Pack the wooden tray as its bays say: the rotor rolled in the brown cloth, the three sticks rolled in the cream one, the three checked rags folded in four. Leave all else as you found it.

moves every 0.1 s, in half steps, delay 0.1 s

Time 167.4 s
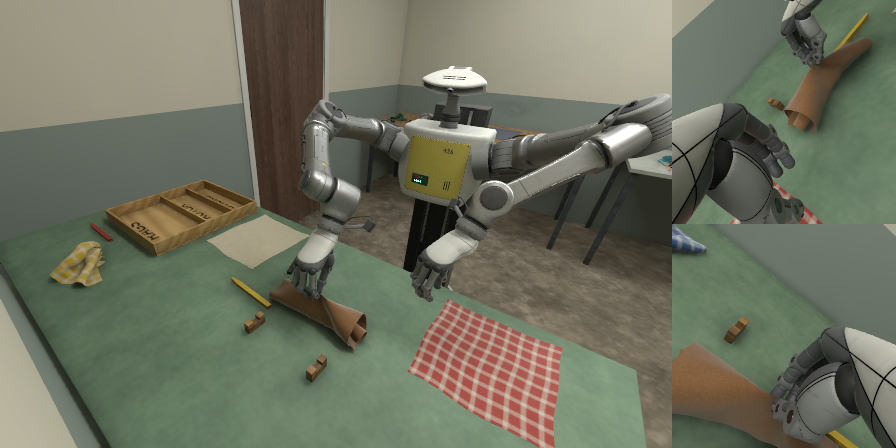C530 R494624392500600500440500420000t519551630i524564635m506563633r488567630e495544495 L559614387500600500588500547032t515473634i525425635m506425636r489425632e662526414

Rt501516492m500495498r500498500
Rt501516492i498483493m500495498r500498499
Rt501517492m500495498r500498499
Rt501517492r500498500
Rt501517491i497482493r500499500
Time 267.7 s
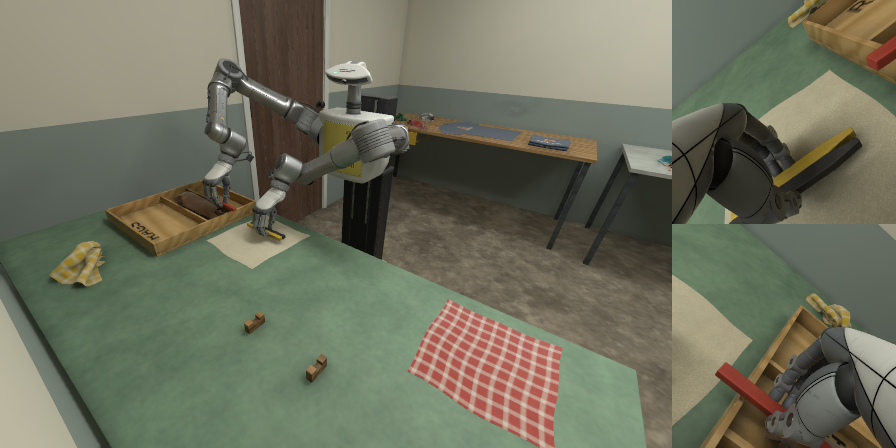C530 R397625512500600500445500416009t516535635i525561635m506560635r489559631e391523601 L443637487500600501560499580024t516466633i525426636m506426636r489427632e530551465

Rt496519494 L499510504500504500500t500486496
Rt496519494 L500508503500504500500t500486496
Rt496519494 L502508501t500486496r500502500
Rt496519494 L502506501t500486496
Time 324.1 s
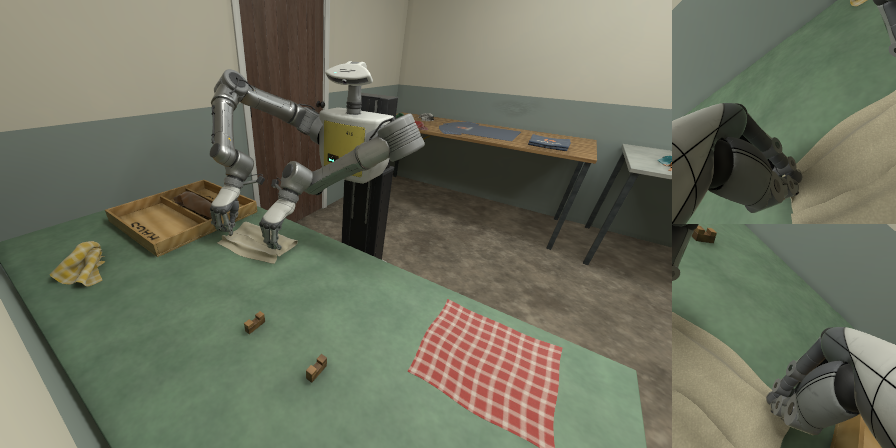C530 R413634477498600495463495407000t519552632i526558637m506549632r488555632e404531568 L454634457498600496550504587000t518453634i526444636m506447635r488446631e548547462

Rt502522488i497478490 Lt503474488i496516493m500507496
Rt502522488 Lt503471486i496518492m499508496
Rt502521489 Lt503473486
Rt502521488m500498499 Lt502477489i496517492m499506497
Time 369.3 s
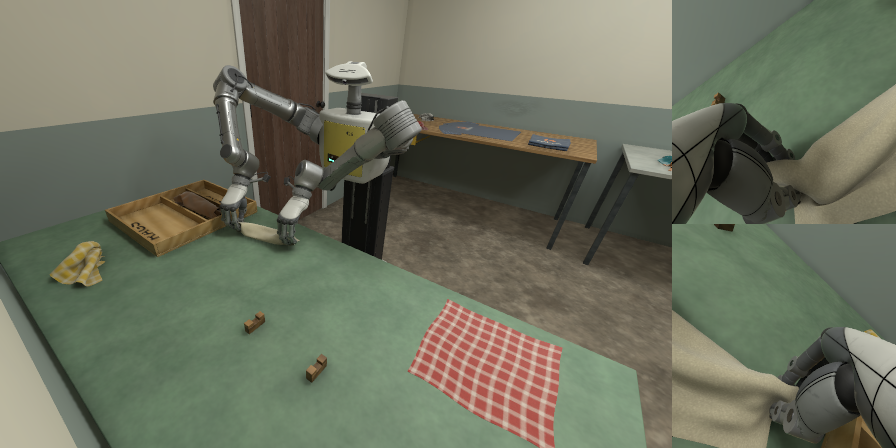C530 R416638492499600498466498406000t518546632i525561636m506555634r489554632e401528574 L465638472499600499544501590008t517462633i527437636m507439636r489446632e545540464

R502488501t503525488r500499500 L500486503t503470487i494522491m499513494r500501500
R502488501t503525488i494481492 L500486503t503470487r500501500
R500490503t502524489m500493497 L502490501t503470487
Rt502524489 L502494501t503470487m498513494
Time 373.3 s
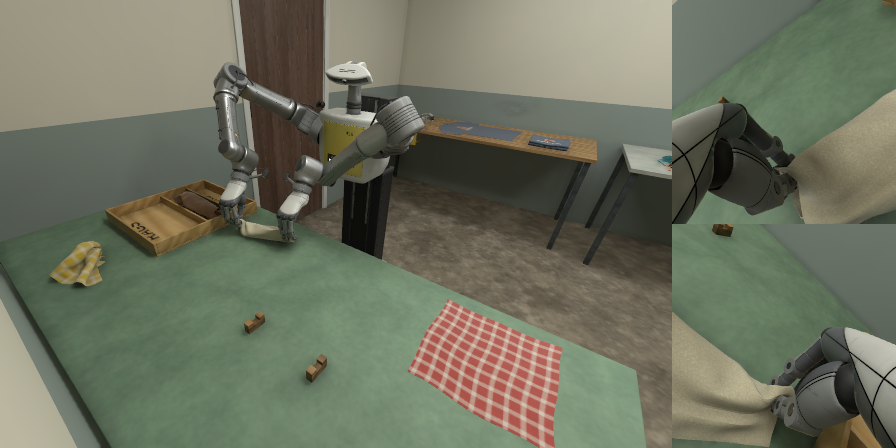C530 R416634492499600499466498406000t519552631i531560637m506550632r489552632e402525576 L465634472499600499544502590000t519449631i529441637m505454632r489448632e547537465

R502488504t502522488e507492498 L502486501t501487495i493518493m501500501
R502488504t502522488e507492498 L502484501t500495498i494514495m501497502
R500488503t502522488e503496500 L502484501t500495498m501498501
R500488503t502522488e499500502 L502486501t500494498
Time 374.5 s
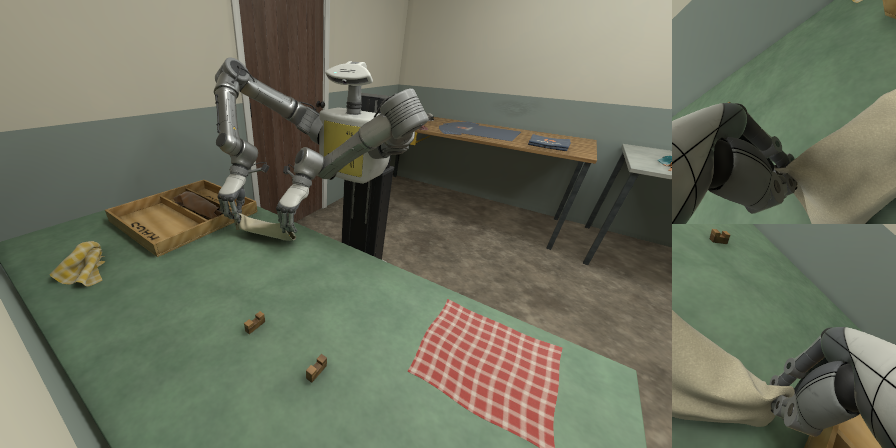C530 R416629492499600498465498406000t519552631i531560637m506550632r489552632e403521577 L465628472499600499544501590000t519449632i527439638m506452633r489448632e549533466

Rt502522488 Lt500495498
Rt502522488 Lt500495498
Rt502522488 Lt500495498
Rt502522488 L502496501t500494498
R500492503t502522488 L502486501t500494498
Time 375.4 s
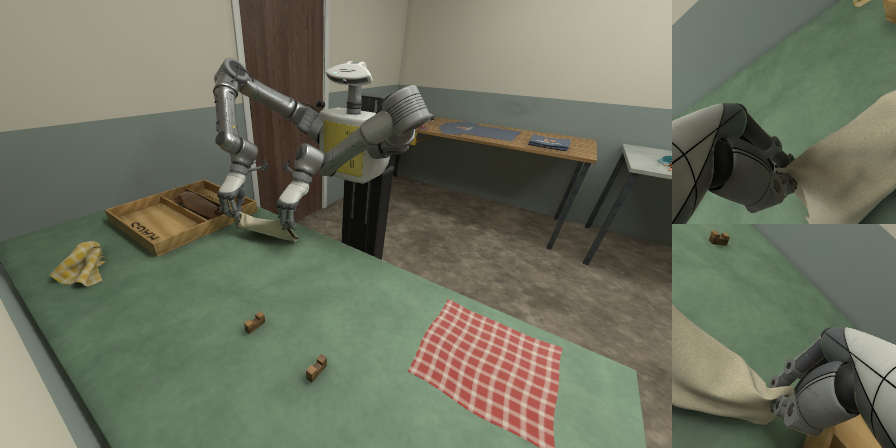C530 R416627492499600499466498406000t519552631i531560637m506550632r489552632e401522579 L465624472499600499544502590000t519449632i527439638m506452633r489448632e550530467

R502486501t502522488 L502478501t500494498m500500501e502484507
R502486501500502500500t502522488 L502482501500502500500t500494498e504486505
R502488504499506502500t502522488 L500484503500506500500t500494498
R502490507497506500500t502522488 L502486504499508502500t500494498
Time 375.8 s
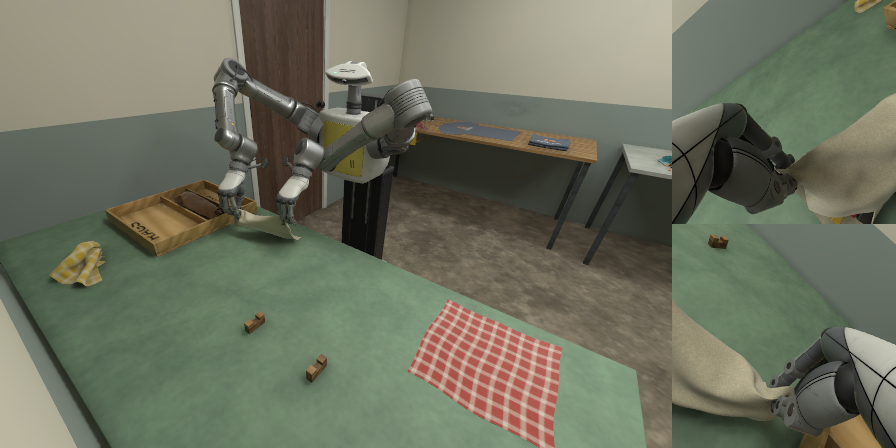C530 R416625492499600499465498406000t519552631i531560637m506550632r489552632e401521581 L465620472499600499544502590000t519449632i527440637m506453633r489448632e551527469

R503488510497506500500t502522488 L500484503499508502500t500494498
R503488512499506502500t502522488 L499484504499508502500t500494498
R505488514499506502500t502522488 L498484506499508502500t500494498
R505488516499506502500t502522488 L500486507497508500500t500494498
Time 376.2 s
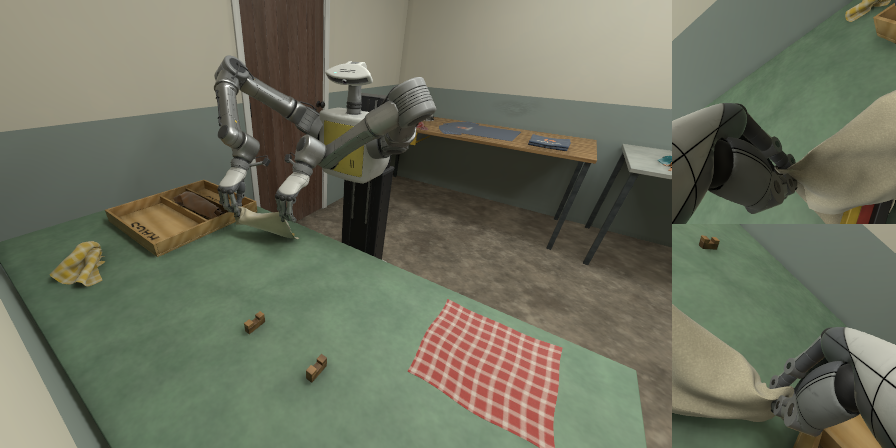C530 R416623493499600497461497408000t519552631i531560637m506550632r489552632e402519582 L465617472498600498550502587000t519449632i527439638m506453633r489448632e554526469

R505488519499506502500t502522488 L497486508497508500500t500494498
R506490522500506500500t502522488 L497486508499508502500t500494498
R504490524500506500500t502522488 L497486508499508502500t500494498
R506490525499506502500t502522488 L495488509499508502500t500494498
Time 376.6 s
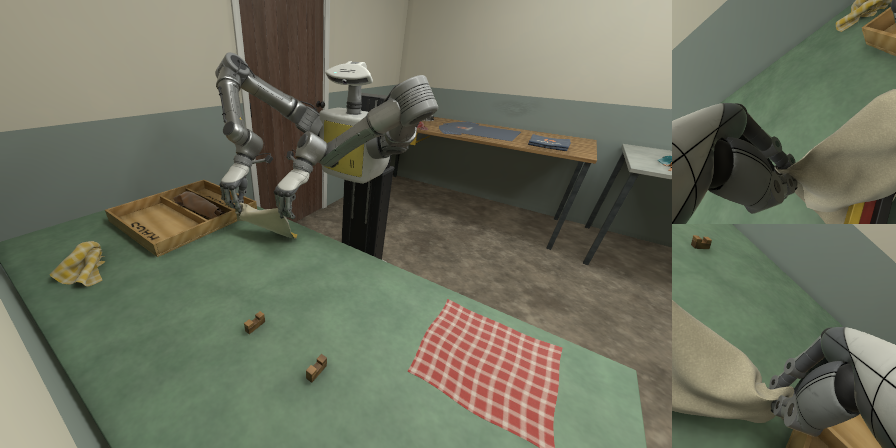C530 R417621497498600496457496410000t519552631i531560637m506550632r489552632e402517584 L464614473498600497555504584000t519449632i527439638m506453633r489448632e555525469

R508490526499508502500t502522488 L495490509499508502500t500494498
R506490528t502522488 L497492510499508502500t500494498
R507490530500506500500t502522488 L497492510499508502500t500494498
R508492532499506502500t502522488 L494492511499508502500t500494498
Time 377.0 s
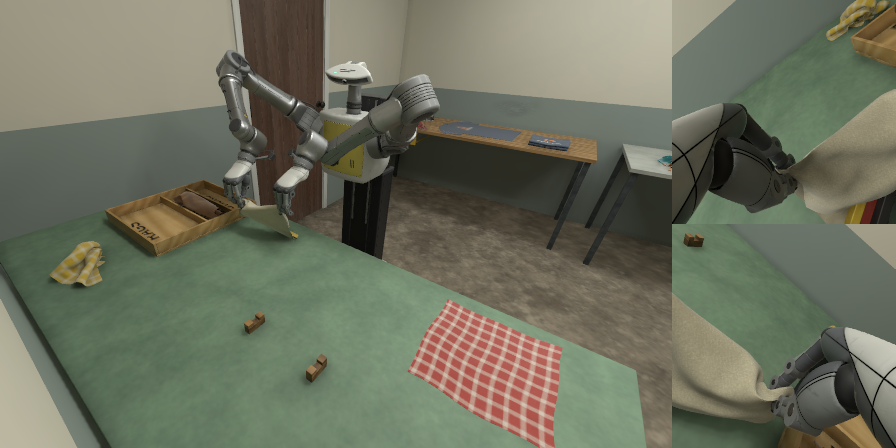C530 R418619502497600496452495412000t519552631i531560637m506550632r489552632e402515587 L463613475497600496560505580000t519449632i527439638m506453633r489448632e556524470

R508492532499508502500t502522488 L494494511500508500500t500494498
R509492535500506500500t502522488 L496496512500508500500t500494497i496517494
R508492532500506500500t502522488 L494496511499506502500t500493497
R504494521t502522488 Lt500493497
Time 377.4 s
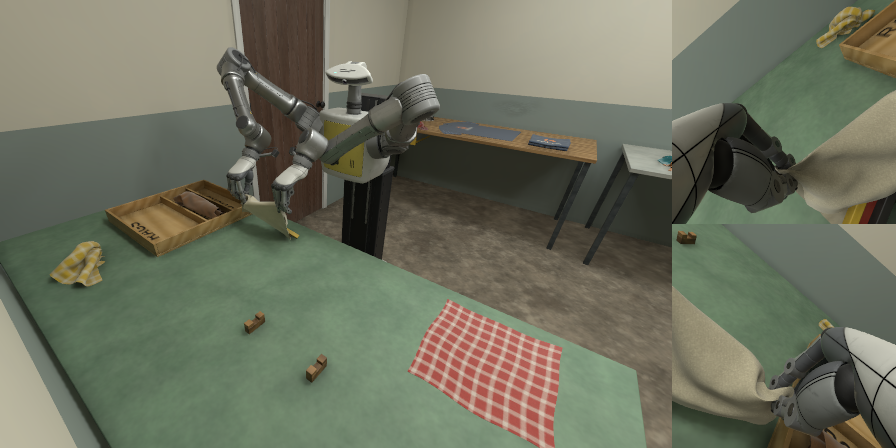C530 R420617508496600495448494415000t519552631i531560637m506550632r489552632e402513591 L462612477496600496564506576000t519449632i527439638m506453633r489448632e556524470

Rt502522488 Lt500493497
R502498501500500500500t502522488 Lt500493497
Rt502522488 Lt500492497
Rt502522488 Lt500492497
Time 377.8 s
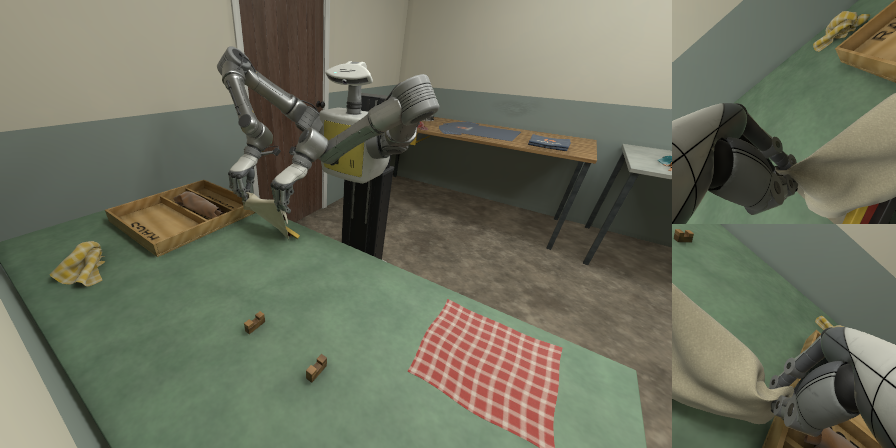C530 R420617511496600495447493416000t519552631i531560637m506550632r489552632e401512593 L461611477496600495565506576000t519451632i528441637m506453633r489448632e556524470

Rt502522488 Lt500492497
Rt502522488 Lt500492497
Rt502522488 Lt500492497
Rt502522488 Lt500492497
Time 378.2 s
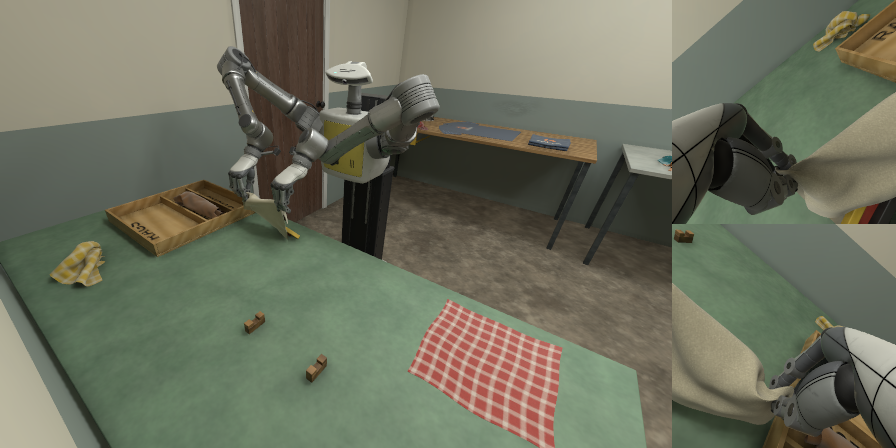C530 R420617511496600495447493416000t519552631i531560637m506550632r489552632e401512593 L461611477496600495565506576000t519451632i528441637m506453633r489448632e556524470

Rt502522488 Lt500492497
Rt502522488 Lt500492497
Rt502522488 Lt500492497
Rt502522488 Lt500492497
Rt502522488 Lt500492497
Rt502522488 Lt500492497
Rt502522488 Lt500492497
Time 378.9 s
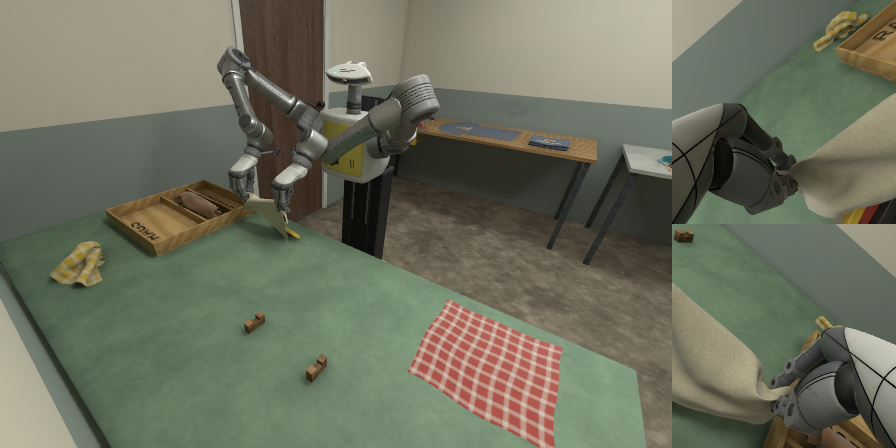C530 R420617511496600495447493416000t519552631i531560637m506550632r489552632e401512593 L461611477496600495565506576000t519451632i528442637m506453633r489448632e556524470

Rt502522488 Lt500492497
Rt502522488 Lt500492497
Rt502522488 Lt500492497
Rt502522488 Lt500492497
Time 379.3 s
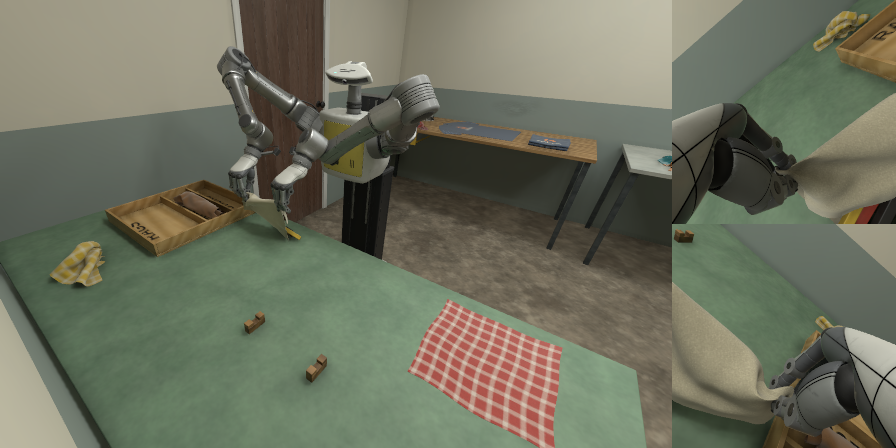C530 R420617511496600495447493416000t519552631i531560637m506550632r489552632e401512593 L461611477496600495565506576000t519451632i528442637m506453633r489448632e556524470

Rt502522488 Lt500492497
Rt502522488 Lt500492497
Rt502522488 Lt500492497
Rt502522488 Lt500492497
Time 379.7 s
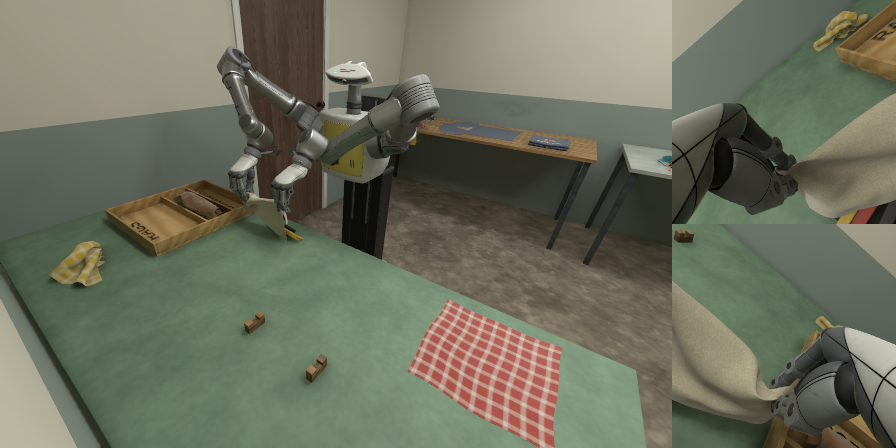C530 R420617511496600495447493416000t519552631i531560637m506550632r489552632e401512593 L461611477496600495565506576000t519451632i528442637m506453633r489448632e556524470

Rt502522488 Lt500492497
Rt502522488 Lt500492497
Rt502522488 Lt500492497
Rt502522488 Lt500492497
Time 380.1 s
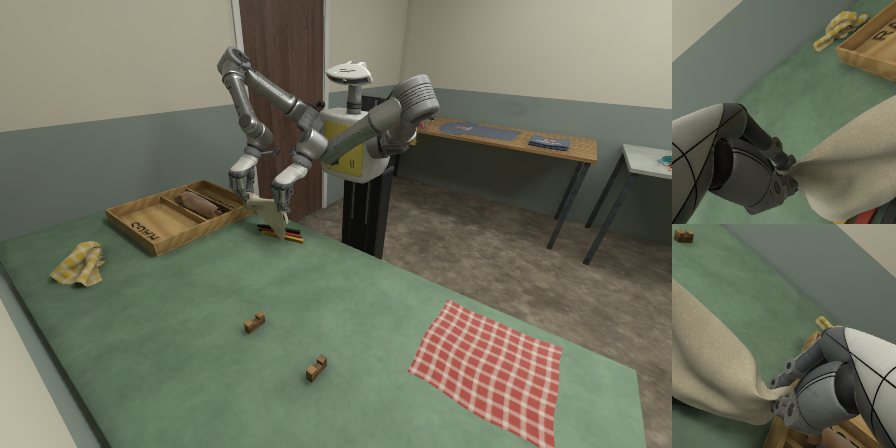C530 R420617511496600495447493416000t519552631i531560637m506550632r489552632e401512593 L461611477496600495565506576000t519451632i528442637m506453633r489448632e556524470

Rt502522488 Lt500492497
Rt502522488 Lt500492497
Rt502522488 Lt500492497
Rt502522488 Lt500492497
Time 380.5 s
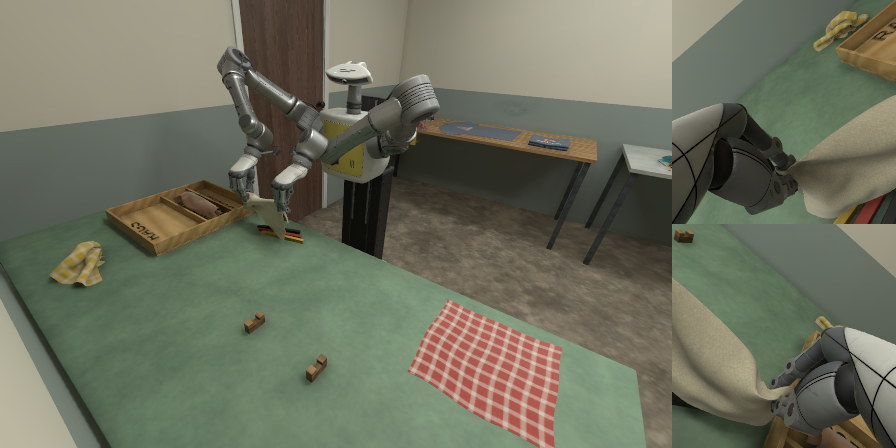C530 R420617511496600495447493416000t519552631i531560637m506550632r489552632e401512593 L461611477496600495565506576000t519451632i528442637m506453633r489448632e556524470

Rt502522488 Lt500492497
Rt502522488 Lt500492497
Rt502522488 Lt500492497
R496488489495500496500t502522488 L497484488497500500500t500492497e501492506
R488476470490498493500t502522488e494504508 L489466471496500502500t500492497e508486509
R485472461489498489500t502522488e492506507 L487456462495500504500t500492497e512484507
R487470457489500489500t502522488 L485454461495500506500t500492497e512486507
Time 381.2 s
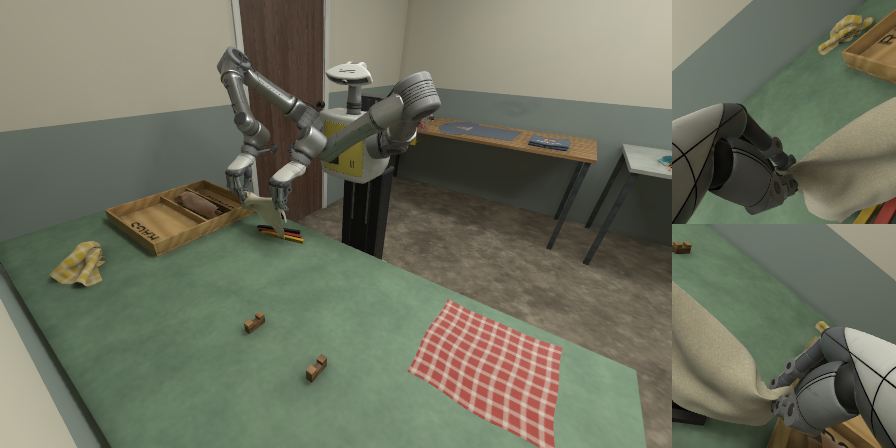C530 R419614506500600491447492415000t519552631i531560637m506550632r489552632e401512594 L459607473495600494565508575000t519451632i528442637m506453633r489448632e557523471

R489472459489500489500t502522488 L485454461495500506500t500492497
R489474459487498487500t502522488 L487452462495500504500t500492497
R491478460487498485500t502522488 L487452465494500505500t500492497i495514495
R493480460485498483500t502522488 L488452466492500507500t500492497
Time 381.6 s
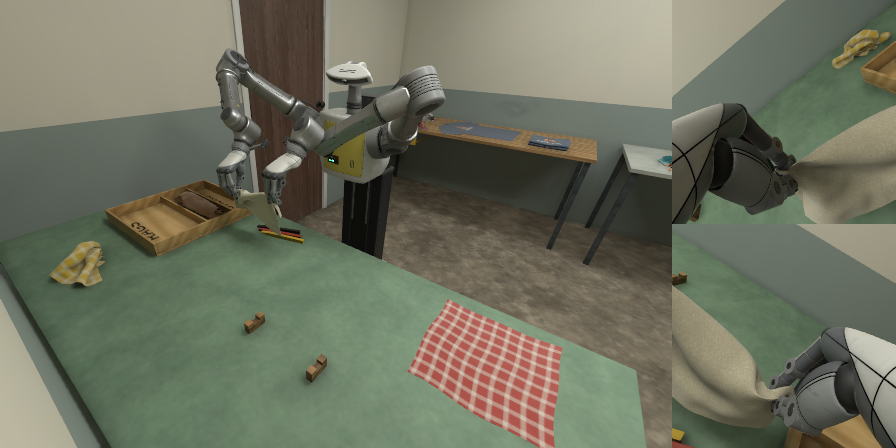C530 R417608497509598483447490416000t519552631i531560637m506550632r489552632e399514595 L456597464492599490565513575000t518451632i528442637m506453633r489448632e560519472

R496480459483496482500t502522488 L488450466492500507500t500492497
R498482460483496482500t502522488 L490450467492500507500t500492497
R498482460483498482500t502522488 L490448467492500507500t500492497e505490506
R500482457483498482500t502522488 L490450467492500507500t500492497e502488507
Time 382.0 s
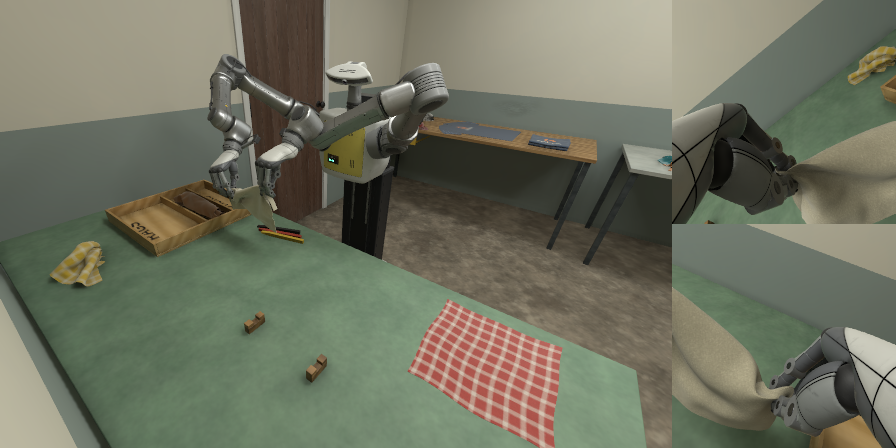C530 R416605487522594473447488416000t519552631i531560637m506550632r489552632e396519595 L453587457487598485564520574000t518451632i528442637m506453633r489448632e562518473

R503484457482496481500t502522488 L490448467492500507500t500492497
R505486458483496479500t502522488 L492448468492500507500t500492497
R506488456485496481500t502522488 L492446468492500507500t500492497
R507488458483498482500t502522488 L490446470492500507500t500492497
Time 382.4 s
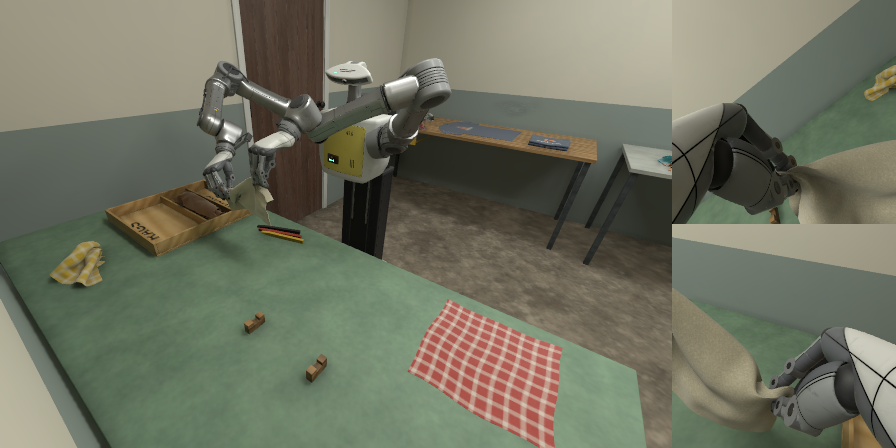C530 R417601477535586464448486416000t519552631i531560637m506550632r489552632e392525593 L451576449483596480563527573000t518451632i528442637m506453633r489448632e564515475

R510490457482498481500t502522488 L492446471492500507500t500492497
R513490457483496482500t502522488 L494446472492500507500t500492497e498492506
R509494472487498487500t502522488 L496462482494500505500t500492497e495492506
R505498491t502522488 Lt500492497e494498501
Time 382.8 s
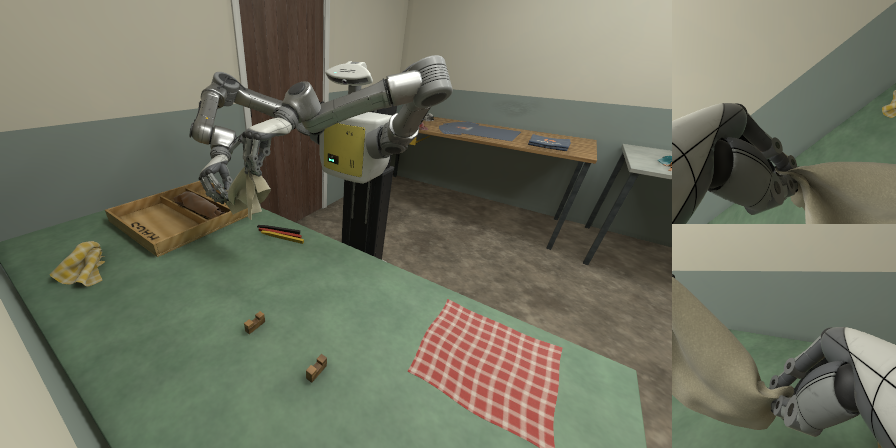C530 R419599467546577456448484416000t519552631i531560637m506550632r489552632e389534590 L449565442478594475562533571000t518451632i528442637m506453633r489448632e565513476

Rt502522488 Lt500491497
Rt502522488 Lt500491497
Rt502522488 Lt500491497
Rt502522488 Lt500491497
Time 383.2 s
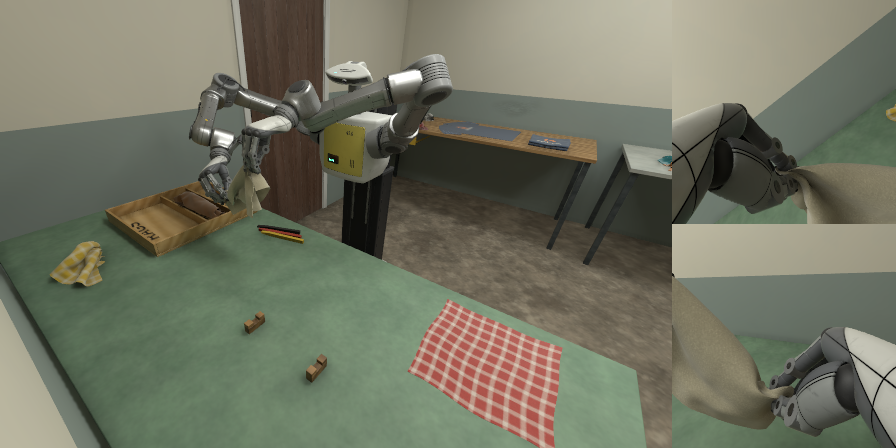C530 R419598467547576454447483417000t519552631i531560637m506550632r489552632e389535589 L449565442478594474562534571000t518451633i528442637m506453633r489448632e565513476

Rt502522488 L500498503t500491497
R505500504t502522488 Lt500491497
Rt502522488 Lt500491497m500501500
Rt502522488 Lt500491497i495515495m500501500
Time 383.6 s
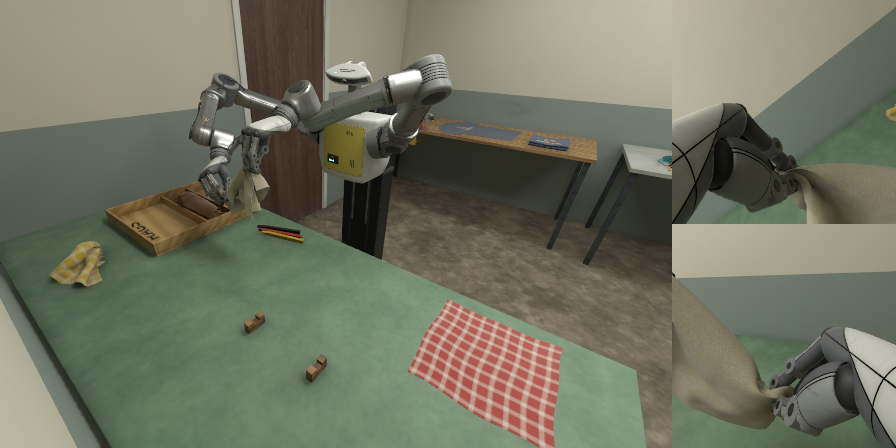C530 R420599467547575454447483417000t519552631i531560637m506550632r489552632e389535589 L448565442478594474562534571000t518450633i528442637m506453633r489448632e565513476

Rt502522488 Lt500491497
Rt502522488 Lt500491496
Rt502522488 Lt501490496m500499500
Rt502522488 Lt501490496
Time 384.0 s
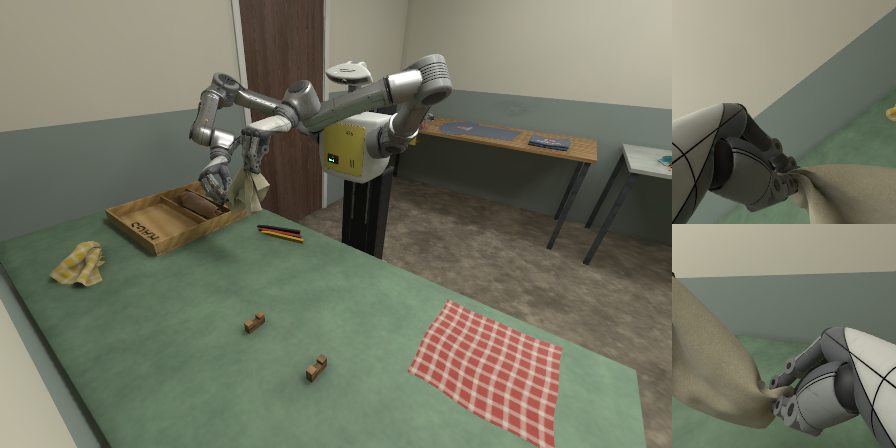C530 R420599467547575454447483417000t519552631i531560637m506550632r489552632e389534589 L448565442478594474562534571000t518451633i528442637m506454633r489448632e565513476

Rt502522488 Lt501490496
Rt502522488 Lt501490496
Rt502522488 Lt501490496
Rt502521489 Lt501490496
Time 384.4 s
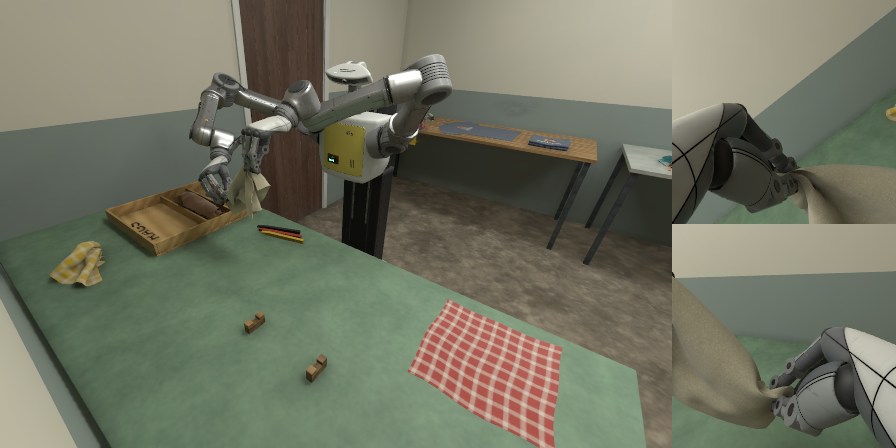C530 R420599467547575454447483417000t519552631i531560637m506550632r489552632e389534589 L448565442478594474562534571000t518451633i528443637m506454633r489448632e565513476

Rt501513493i492484493m500502500r500504500 Lt501490496
R500502503t499503499i493489496m500504502 Lt501490496
R498504506t498490502i495498498m500509502r500508500 Lt501490496
R497504508500500497500t498490503i495496498m501507503r500504500 Lt501490496
R498504509498498496500t498487503i496498498m501511503r500506500 Lt501490496
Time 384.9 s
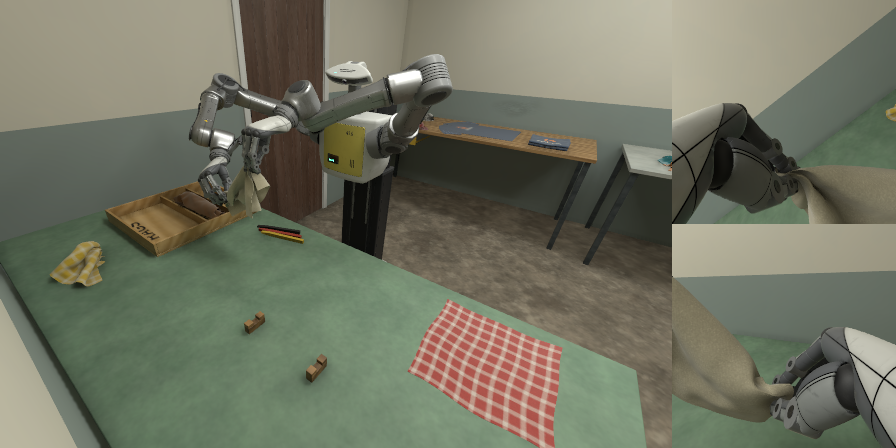C530 R419599467547575454447483417000t518547633i527562637m506555634r489558632e389535589 L449565442478594474562534571000t518451633i528443637m506454633r489448632e565513476

R497506510496498495500i498499498m501505501r500502500 Lt501490496
R497508510495500494500t499491500i499503498m500508500r500505500 Lt501490496
R497508510496500495500t500499500i500502500m500501500r500501500 Lt501490496
R496508512496498495500t500499500i501505501m500503500r500504500 Lt501490496
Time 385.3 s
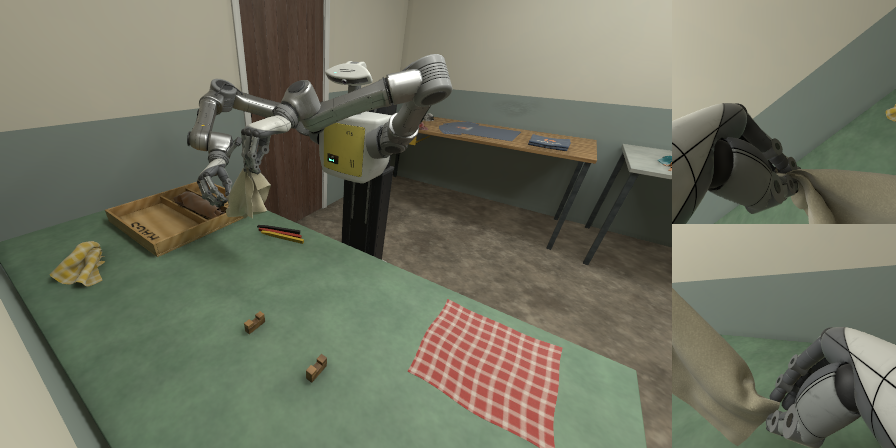C530 R418601468551572453447483417012t516535635i524561634m507564635r488563632e386540592 L448565442478594474562534571000t518452633i528443637m506454633r489448632e565513476

R496508512496498495500i501504501r500503500 Lt501490496
R495512514496498495500t499496500i501506501m500505500r500507500 Lt501490496
R496512515496500495500t500500499i500501500m499500500r500501500 Lt501489496
R495514516495500494500t500498499i500502500m500503500r500503500 Lt501489496
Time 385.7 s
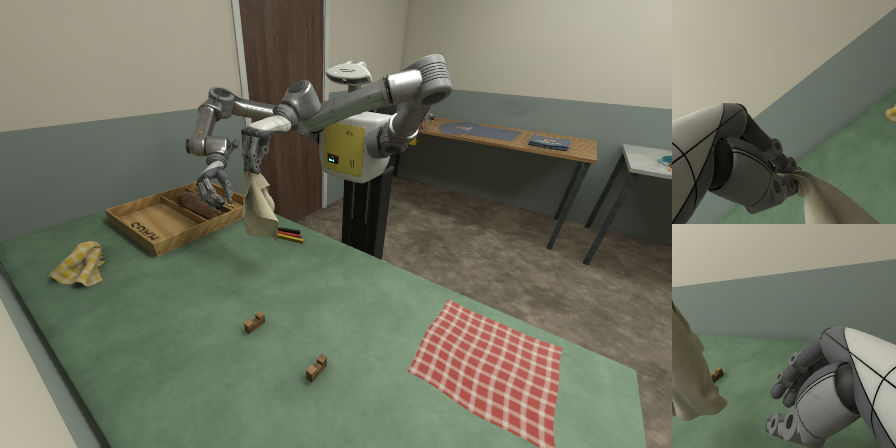C530 R416603470554570453448483416018t516534635i525567636m507567635r488568632e382548596 L448565442478594474562534571000t518452633i528443637m506454633r489448632e565513476

R498512516495498494500t500500499i500500499m500501500r500500499 Lt501489496
R494514518496498495500t499496500i500504500m500504500r500504500 Lt501490496
R494514518496500495500t500498500i500502500m500501500r500502500 Lt501490496
R494516518496500495500t499495501i500505501m500504500r500504500 Lt501490496
